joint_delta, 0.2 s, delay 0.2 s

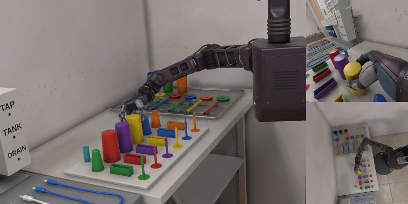R joints 77 59 -89 101 111 -25 30, 529 -104 89, -13 77 -63, 99 17 0, 44, tips 12 9 104, 20 65 105, 5 66 105, -8 36 47, -18 35 43. Torso joints 569. Base. Camera 226 1197 555, 16 -94 -29, -99 -14 -9

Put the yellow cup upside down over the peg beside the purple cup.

R519508496509487490522519t501489500i500513500m500513500r500500501l501499501 B500500500
